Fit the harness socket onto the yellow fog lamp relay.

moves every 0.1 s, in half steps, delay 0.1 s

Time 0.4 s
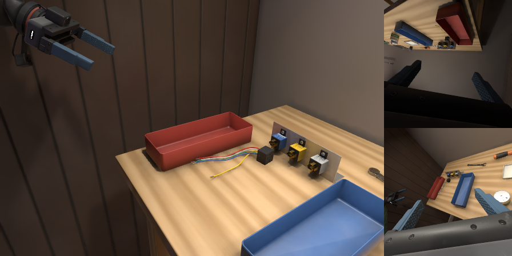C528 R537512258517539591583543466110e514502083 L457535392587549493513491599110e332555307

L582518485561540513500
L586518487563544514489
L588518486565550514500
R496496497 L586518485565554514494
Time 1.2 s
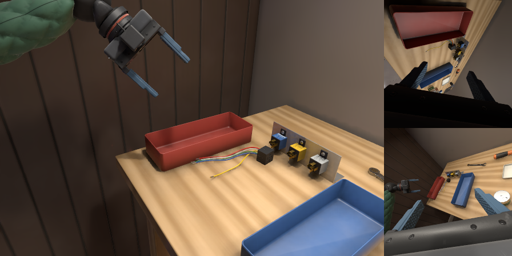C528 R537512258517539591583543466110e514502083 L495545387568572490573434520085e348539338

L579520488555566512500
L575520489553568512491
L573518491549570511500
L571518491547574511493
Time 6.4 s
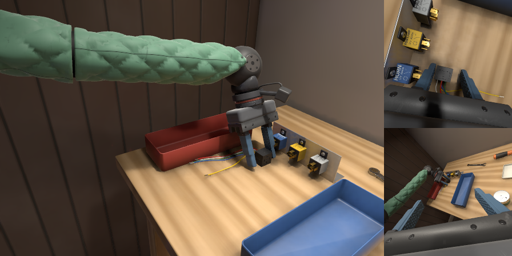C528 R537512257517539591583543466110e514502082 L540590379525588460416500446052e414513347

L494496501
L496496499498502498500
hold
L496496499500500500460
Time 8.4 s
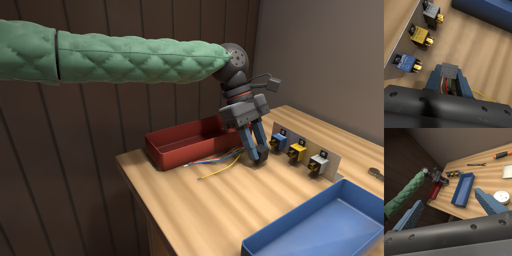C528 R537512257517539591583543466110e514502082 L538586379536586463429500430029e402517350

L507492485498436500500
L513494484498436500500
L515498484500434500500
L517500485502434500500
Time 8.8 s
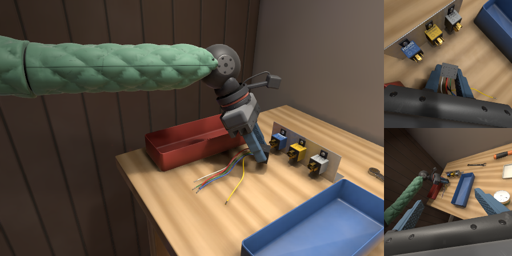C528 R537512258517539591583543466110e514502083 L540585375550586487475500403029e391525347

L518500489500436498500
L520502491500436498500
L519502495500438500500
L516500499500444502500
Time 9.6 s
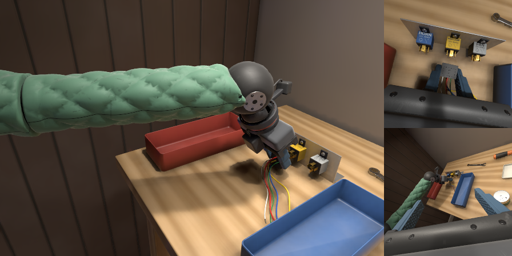C528 R537512257517539591583544466110e514502083 L549586374544586527551500414029e401533334

hold
L500496500500500500500
hold
hold
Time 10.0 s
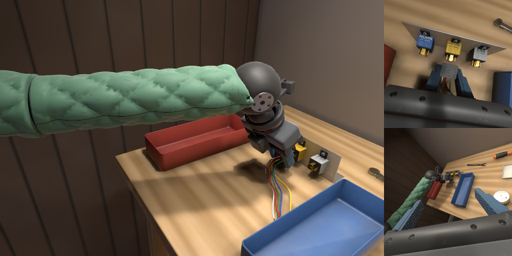C528 R537512257517539591583543466110e514502083 L550586374544586527552500415029e402533333

L501498504500500498500
L505498507
L505498507500498498500
L505496505
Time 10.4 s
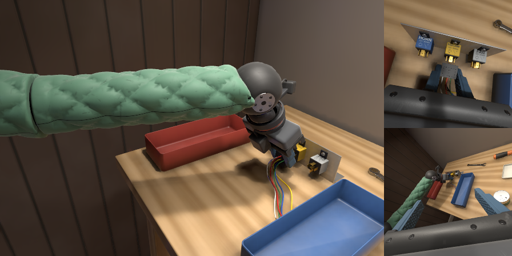C528 R537512257517539591583543466110e514502083 L551586375545585527552500415029e403533333

L505496505
L505496505
L505496505
L507496507
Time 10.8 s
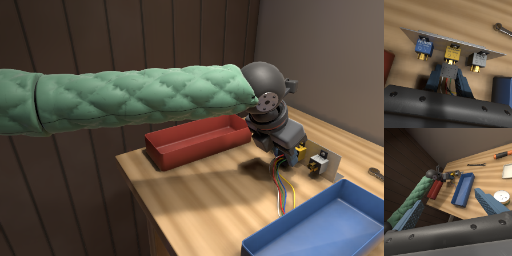C528 R537512257517539591583543466110e514502083 L553586376544585528553500415029e404532333

hold
hold
L507496507
L509496508503500496500
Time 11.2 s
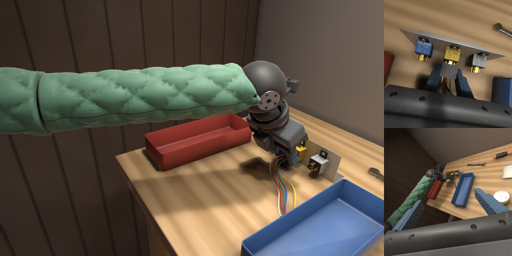C528 R537512257517539591583543466110e514502083 L553586376544586527553500415029e405532333

L503496505
L498496502500500498510
L496496499500500498508
hold
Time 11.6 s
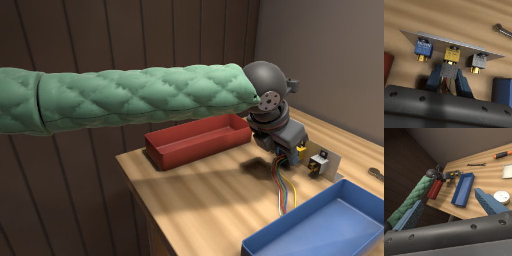C528 R538512258517539591583544466110e514502083 L553586376544585527553500415035e405532333

L496498499
L492496499500500500500
L474496487500500502500
L460494476497500504500
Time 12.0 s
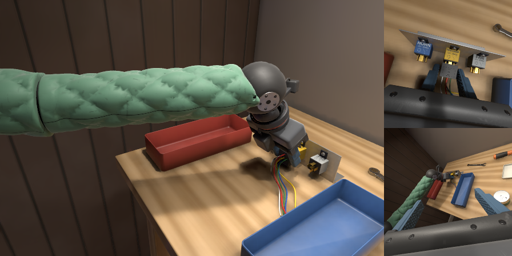C528 R537512257517539591583543466110e514502083 L553586376545585528553500415037e404532333

L469494482
L487496494498502502500
hold
L498498500500500502500
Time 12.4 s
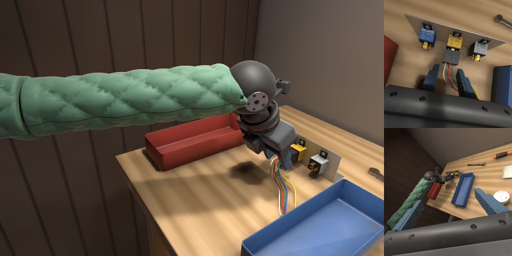C528 R537512257517539591583543466110e514502083 L547586373543586526552500415037e399534334

L498498500
L498496500500500500484
hold
hold
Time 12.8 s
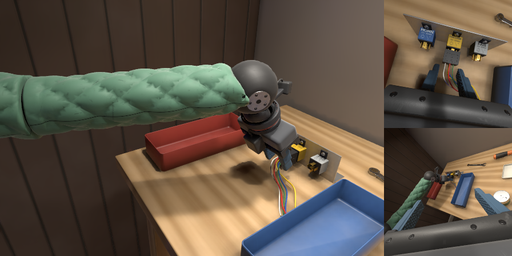C528 R537512257517539591583544466110e514502083 L547586373542587526552500415037e399534334

hold
L498496502
L503496505
L509496508
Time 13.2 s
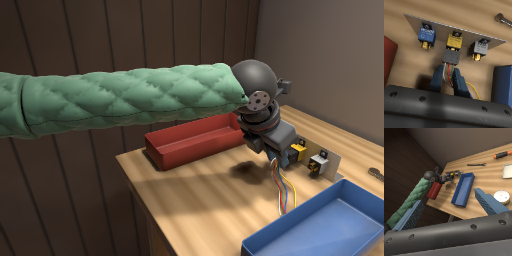C528 R537512257517539591583543466110e514502083 L547586373542587526552500415021e400534334

L513496508
L514496511
L519494516
L525494521
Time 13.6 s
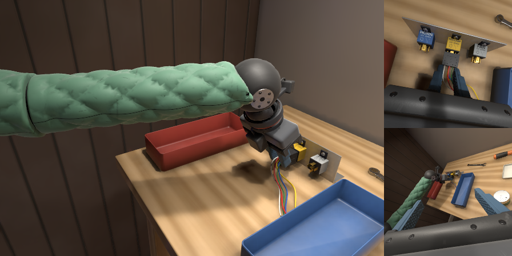C528 R537512257517539591583543466110e514502083 L549586373541588525552500415021e402533333

L526492523
L530492524
R499500504
hold
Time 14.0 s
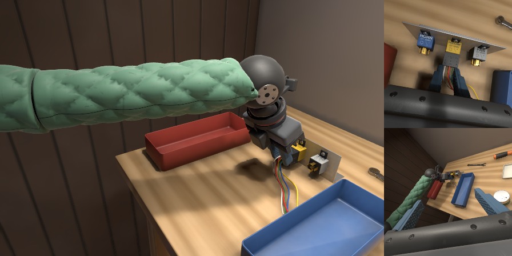C528 R537512257517539591583543466110e514502083 L550585374539589524552500415021e405532333

hold
hold
L512496512
L501498504
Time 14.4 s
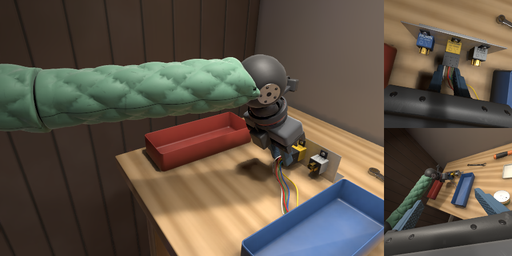C528 R537512257517539591583543466110e514502084 L550585374539589524552500415021e405532333

L498500502e492504501
R494494499 L496496499503500494517e495500503
hold
R492494497
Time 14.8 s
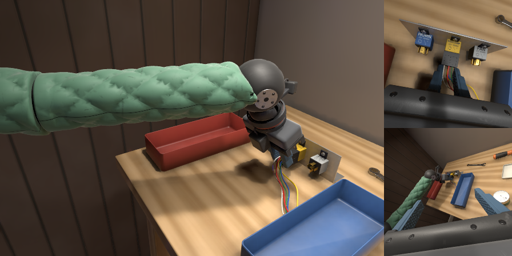C528 R538512258517539591583544466110e514502083 L550586374541588525552500415029e402533334

R492496499 L494494501
L496496501
L512498510
R500498502 L529500518
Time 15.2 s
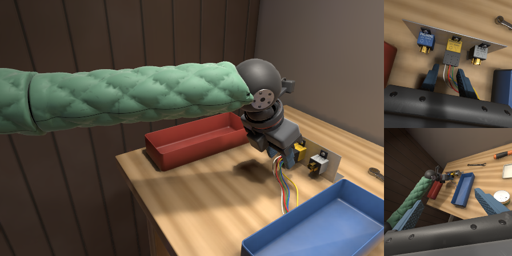C528 R537512257517539591583543466110e514502083 L549586374542587526552500415038e403532334

L524500515
L509500508
hold
hold
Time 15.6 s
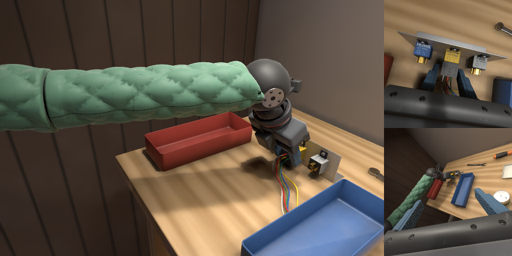C528 R538512258517539591583544466110e514502083 L554587377542587526552500415038e407531334

hold
L498496500500500498462
hold
hold
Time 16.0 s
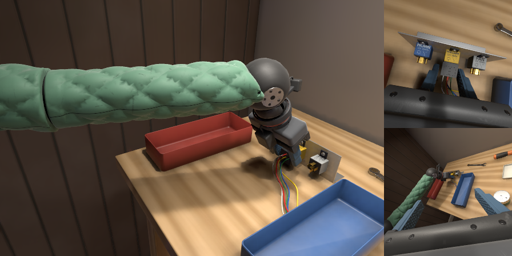C528 R537512257517539591583543466110e514502083 L554586377543587526552500415029e407531334

hold
hold
L494500499
L492500497
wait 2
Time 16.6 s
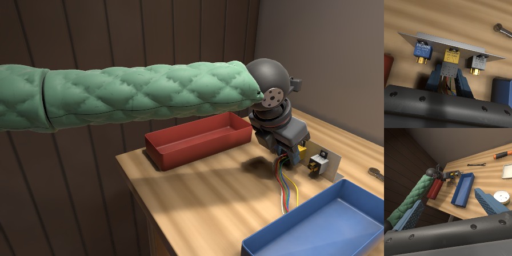C528 R538512258517539591583544466110e514502083 L554586377543586526552500415029e406531334

L494500499
L498498500500500502515
hold
hold
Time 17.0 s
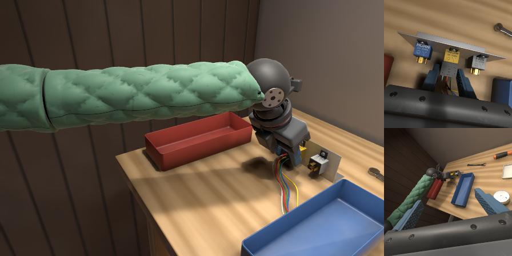C528 R537512257517539591583543466110e514502083 L554586377542587526552500415044e407531334

L498498502
L498496502
L491482496
L481464490
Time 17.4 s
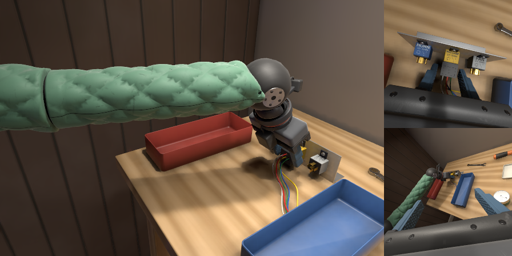C528 R538512258517539591583544466110e514502083 L553585376542587526552500415044e406531334

L470444484
L463428481500500498508
L460422476
L460420476500500500516
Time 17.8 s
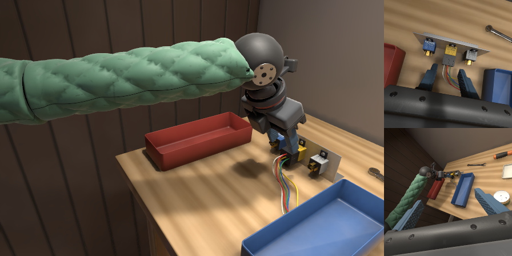C528 R537512257517539591583543466110e514502083 L546571372543586526552500415050e398532337

L465430479
L472448487e492490513
L483470493e502490509
hold
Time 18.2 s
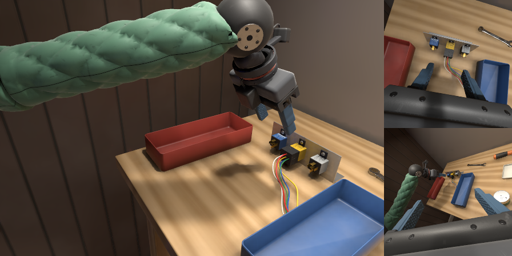C528 R537512257517539591583543466110e514502083 L541560369543586527552501415060e393531340

hold
hold
hold
hold
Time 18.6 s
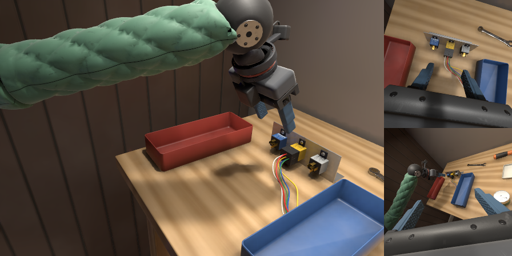C528 R537512258517539591583544466110e514502083 L541560369542587526552500415060e393531341

hold
hold
hold
hold
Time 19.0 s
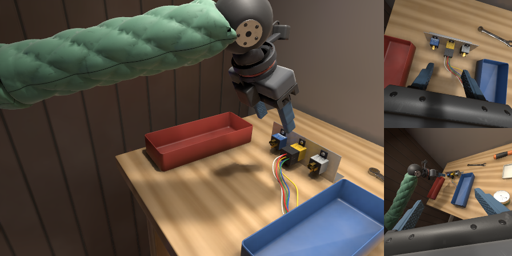C528 R537512258517539591583543466110e514502083 L541560369542587526552500415060e393531341

hold
hold
hold
hold
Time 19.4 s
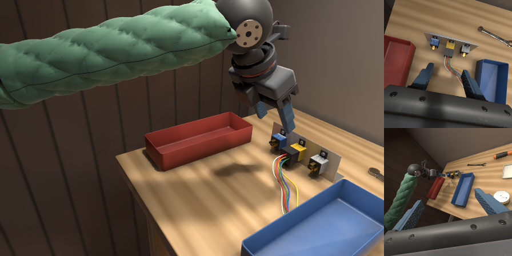C528 R537512258517539591583543466110e514502083 L541560369542587526552500415060e393531341

done
